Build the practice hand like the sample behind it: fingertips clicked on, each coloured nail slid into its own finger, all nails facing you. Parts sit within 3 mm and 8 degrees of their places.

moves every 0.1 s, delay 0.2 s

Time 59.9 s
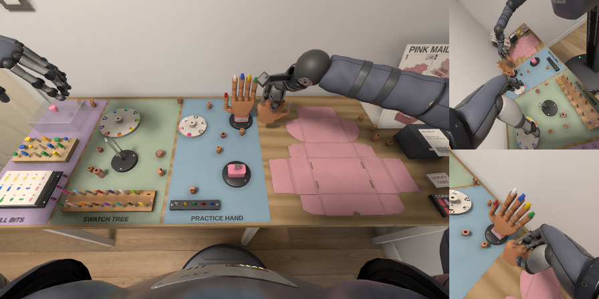C555 R538608370501600500471500596019t515530624i520565625m504564625r487561622l472562610e611555302 L397566331500600500400500491096t515512623i521394624m504394625r487393622l472396602e367558267 E500556

R487498479500464501500e505500495
R487498480500464501500e502500498
R487498480500464500500e498502502
R487499479500464500500
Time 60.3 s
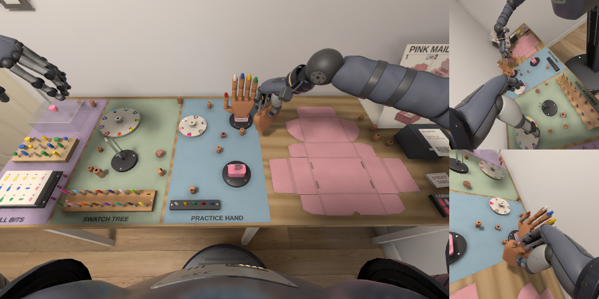C555 R532607361500600500426500567019t515530624i520565625m504564625r487561622l472562610e615554298 L397566331500600500400500491096t515512623i521394624m504394625r487393622l472396602e367559267 E500556

R487498480499464500500
R488498481500464500500
R488498482500464500500
R489498482500464500500
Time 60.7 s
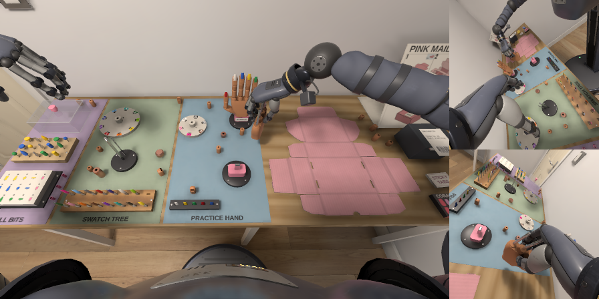C555 R527606352500600500402500519019t515530624i520565625m504564625r487561622l472562610e613555300 L397565331500600500400500491096t515512623i521394624m504394625r487393622l472396602e367558267 E500556

R489498483500463500500e479502516
R490499483500463500500e478500516
R490499483500464499500
R490499483500464499500
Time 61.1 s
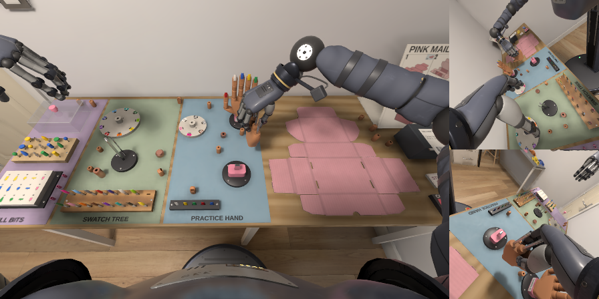C555 R522606344499600500406500465019t515530624i520565625m504564625r487561622l472562610e606559306 L397566331500600500400500491096t515512623i521394624m504394625r487393622l472396602e367559267 E500556

R489498483500464500500
R489498482500465500500e473498514
R488498482500465500500t499514496i501491497r500499500e471495514
R488498481500464500500
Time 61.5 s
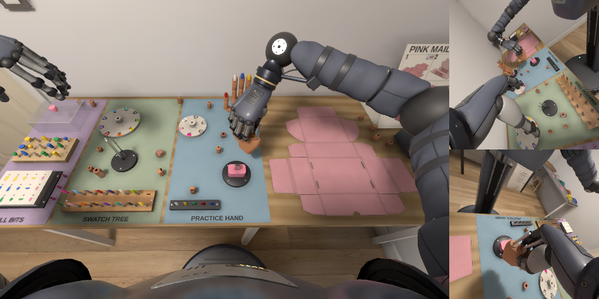C555 R517605337500600500438500422019t515530624i520565625m504564625r487561622l472562610e594560313 L397565331500600500400500491096t515512623i521394624m504394625r487393622l472396602e367558267 E500556

R488498480500465500500
R489499483500471500500r500497499
R492501487500478499500
R496504492500488499500
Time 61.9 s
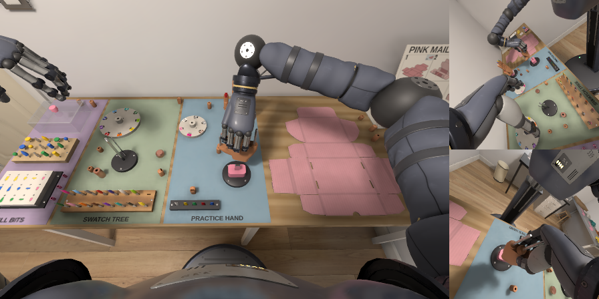C555 R512605329500600500486500401019t515530624i522564625m504564625r487562622l472562610e582559318 L397566331500600500400500491096t515512623i521394624m504394625r487393622l472396602e367558267 E500556

R499506497500496500500
R500506499
R500503500
R500501500
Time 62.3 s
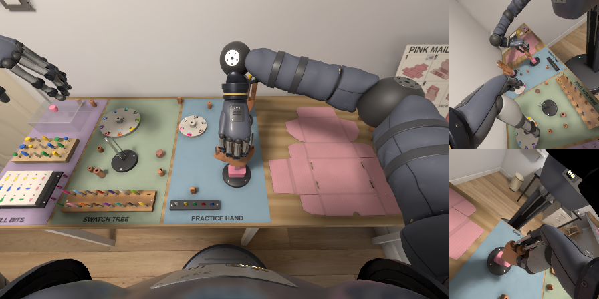C555 R511607326500600500502500400019t515530624i522564625m504564625r487562622l472562610e577560319 L397566331500600500400500491096t515512623i521394624m504394625r487393622l472396602e367558267 E500556

hold
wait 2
Rt501515495i499493498
hold
hold
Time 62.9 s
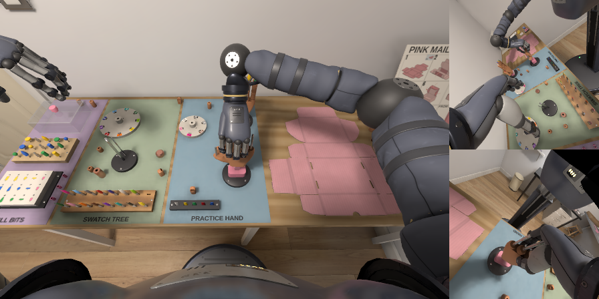C555 R511608326500600500501500400019t515530624i522564625m504564625r487562622l472562610e577560319 L397566331500600500400500491096t515512623i521394624m504394625r487393622l472396602e367558267 E500556

R501500499500499501500
R502502498501496502500e502498500
R502504497501495502500
R501505498501496501500
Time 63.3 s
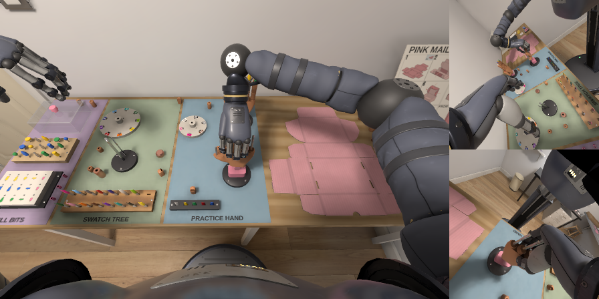C555 R511608326499600500504500400019t515530624i521565625m504564625r487562622l472562610e577560319 L397566331500600500400500491096t515512623i521394624m504394625r487393622l472396602e367558267 E500556

R501505499500498501500
R500505500
R500505500
R500505500
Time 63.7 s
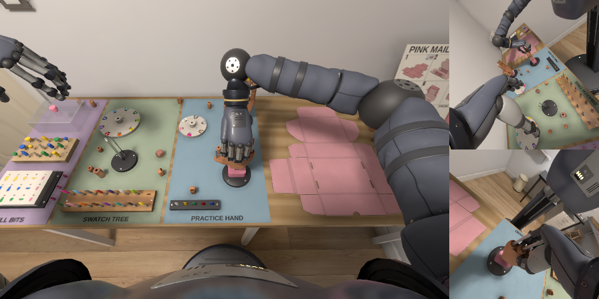C555 R511610325497600501508501400019t515530624i521565625m504564625r487562622l472562610e578561319 L397566331500600500400500491096t515512623i521394624m504394625r487393622l472396602e367558267 E500556

R500505500
R500505500
R500505500
R500505500
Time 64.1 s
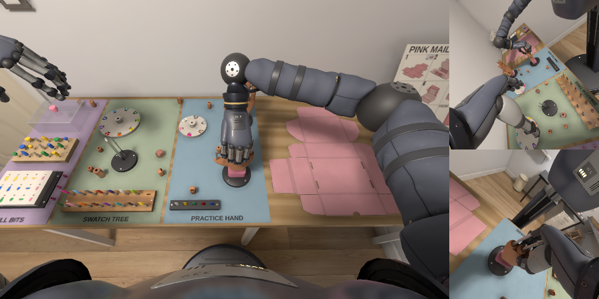C555 R511613325497600501508501400019t515530624i521565625m504564625r487562622l472562610e577562319 L397566331500600500400500491096t515512623i521394624m504394625r487393622l472396602e367558267 E500556

R500505499
R500505499
R501505500
R501504500
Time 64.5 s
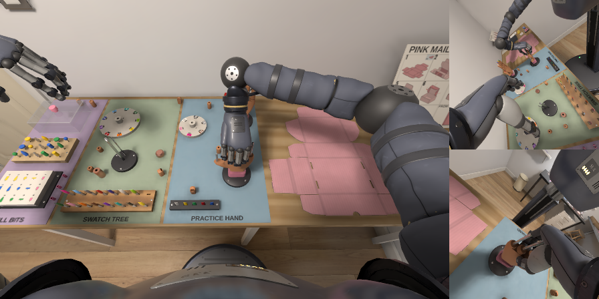C555 R511615325497600501508501400019t515531624i521565625m504564625r487562622l472562610e577564318 L397566331500600500400500491096t515512623i521394624m504394625r487393622l472396602e367558267 E500556

R500502500
hold
hold
hold
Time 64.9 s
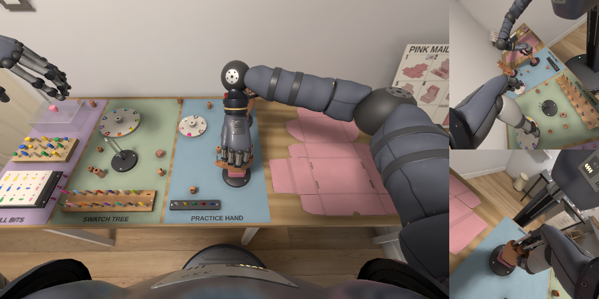C555 R511617325497600501507501400019t515530624i521565625m504564625r487562622l472562610e577565318 L397566331500600500400500491096t515512623i521394624m504394625r487393622l472396602e367558267 E500556

R500500500t500507498i500496499m500498499r500498500
Rt499500500i500499500m500499500r500499500
Rt500499500i500502500m500502500r500502500l500502500
Rt500498500i500503500m500503500r500503500l500503500
Rt500497500i500504500m500505500r500505500l500505500
Rt500492500i500508500m500508500r500512500l500511500
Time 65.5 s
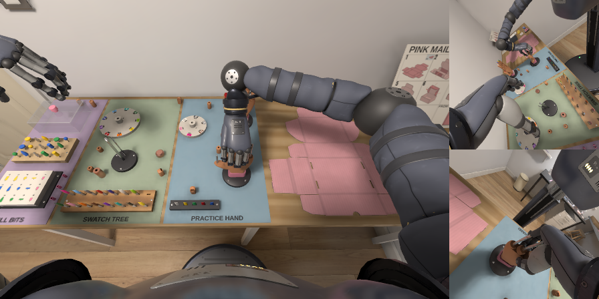C555 R511617325497600501508501400022t515528624i521567625m504565625r487563622l472563610e577565318 L397566331500600500400500491096t515512623i521394624m504394625r487393622l472396602e367558267 E500556

Rt500492500i500505500r500511499l500512500
Ri500504500m500505500
Rr501502499
hold
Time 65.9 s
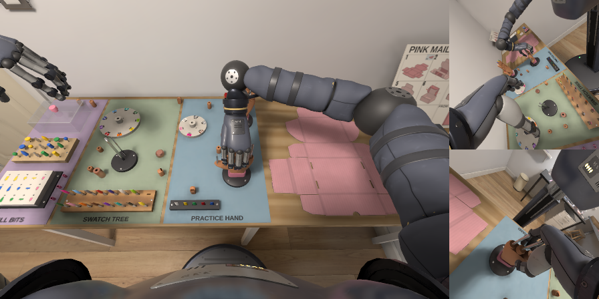C555 R511617325497600501508501400037t515521624i521573625m504573625r487574622l472575610e577565318 L397566331500600500400500491096t515512623i521394624m504394625r487393622l472396602e367558267 E500556

R500497499
R500491499
R501480500e501487502
R501468500e501472504
R500461500e500467504
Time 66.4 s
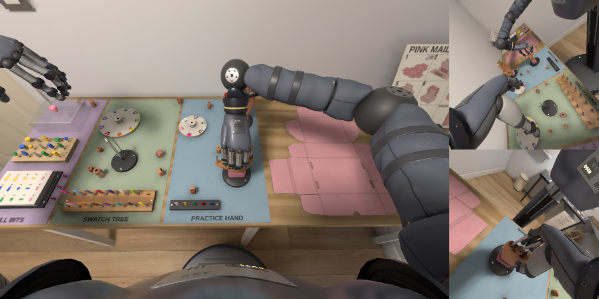C555 R511615325497600501508501400040t515520624i521574625m503574625r488575621l472577610e577564318 L397566331500600500400500491096t515512623i521394624m504394625r487393622l472396602e367558267 E500556

R500459500e501469502
R500465500e500473501 Le500500500
R500476500e500480500
R500488499e499487500
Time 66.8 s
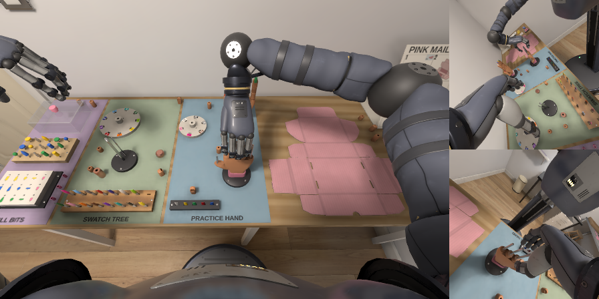C555 R511600325497600501508501400040t515520624i521574625m503574625r488575621l472577610e578552320 L397566331500600500400500491096t515512623i521394624m504394625r487393622l472396602e367558267 E500556

R501496500
R500499500
hold
hold
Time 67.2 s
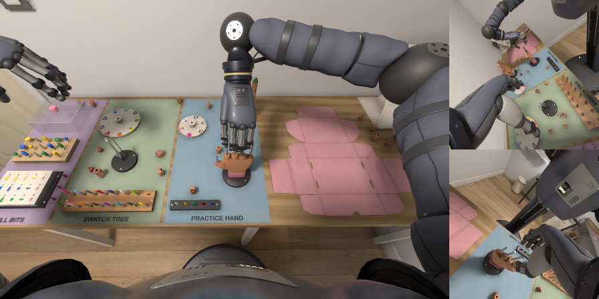C555 R511593325497600501508501400040t515520624i521574625m503574625r488575621l472577610e578545320 L397566331500600500400500491096t515512623i521394624m504394625r487393622l472396602e367558267 E500556

Rt500499501i500502501
Rt500492502i501509502m501505501r500494498l500498500
Rt500481502i502520502m501515502r500479487l503484496
Rt500474499i502525499m502525501r502467467l506466481
Rt500477497i502521497m502526499r502473454l506466463
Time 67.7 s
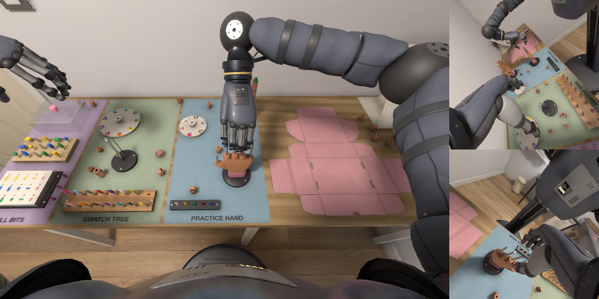C555 R511593325497600501508501400056t515511626i522585628m504580626r488566617l473572609e578545320 L397566331500600500400500491096t515512623i521394624m504394625r487393622l472396602e367558267 E500556

Rr502489462l506480458
Rr501498479l501496473
Rr500500493l500500489
Rr500500498
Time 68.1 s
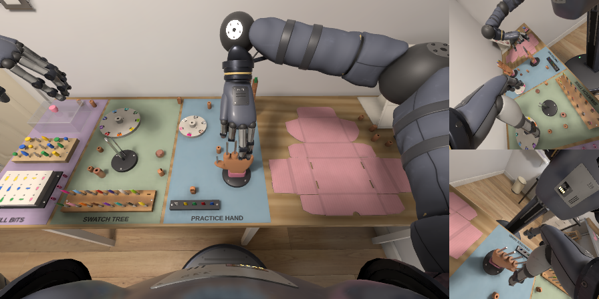C555 R511593325497600501508501400096t515489623i524605625m506605626r490541571l479538568e578545320 L397566331500600500400500491096t515512623i521394624m504394625r487393622l472396602e367558267 E500556

R500500503t500501500i500499500m500499500r500500498l500500496
R498500508500501500500t500505501i500497501m500497500r500500497
R496500512500502500500t500502501i500497501r500500499
R495500515500503500500t500508501i500498500m500495500
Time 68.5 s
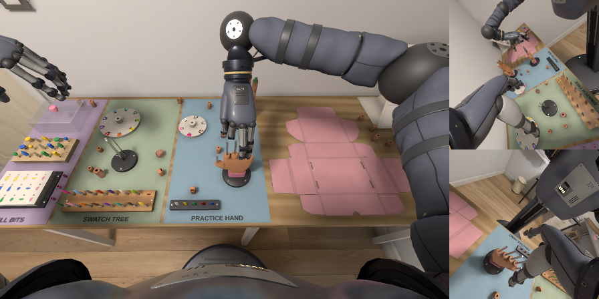C555 R511593326497600501507501400096t515489623i524603625m506606625r490540567l479539561e578545320 L397566331500600500400500491096t515512623i521394624m504394625r487393622l472396602e367558267 E500556

R494500517500503499500t500512500i500491499m500488500
R494500517500503499500i500492499m500488500
R494500516500503500500t500511500m500488500
R494500517501504500500t500506500i500492499m500495500
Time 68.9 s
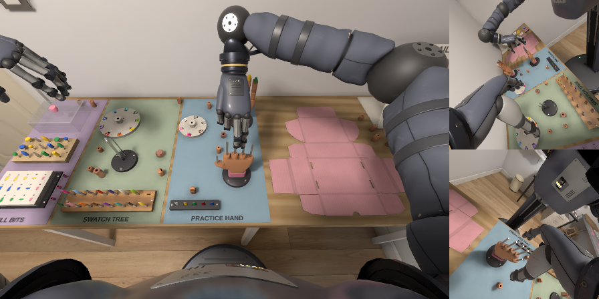C555 R508593333498600500503500400079t515500624i523594627m506596625r490540566l479539560e573546321 L397566331500600500400500491096t515512623i521394624m504394625r487393622l472396602e367558267 E500556

R495501517501504500500t500507500i500488500m500490500
R494502517500503500500t500505500i500488500m500490500e487497501
R493505516500504500500t500512500i500488500m500488500
R492509516500505499500t500511500i500495500m500493500
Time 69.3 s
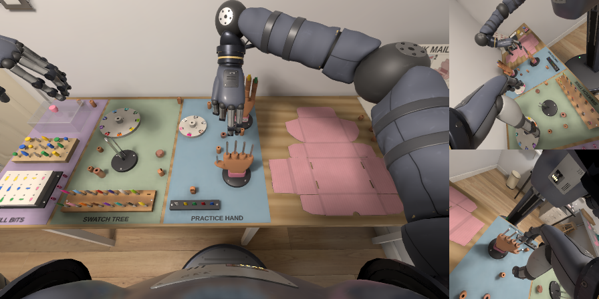C555 R506593340498600501498501400059t515509624i523583625m506585625r490540566l479539560e568546322 L397566331500600500400500491096t515512623i521394624m504394625r487393622l472396602e367558267 E500556

R490518516500506499500t500510500i500490500m500490500
R488529515500507500500t500509500i500495500m500495500
R486541511500508500500t500503500i500495500m500495500
R485553505500509499500t500503500i500497500m500496500e482527499
